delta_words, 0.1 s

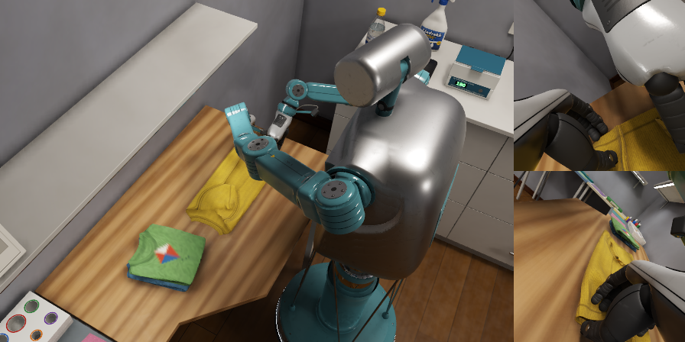R 111 1255 1150, -7 99 -9, -59 -12 -80, 26, tips 15 26 125, 21 67 125, 4 67 125. L 15 1255 1199, -1 100 -6, -19 -6 -98, 25, tips 15 -26 124, 21 -67 125, 4 -66 124. Base. Camera 1272, 3 76 64, 100 -4 0

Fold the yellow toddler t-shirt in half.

R down 3 tipaway 0 open 1t500500499i500500500m500501500 L down 4 near 1 tipnear 1 open 2t500499500i500500500m500496502
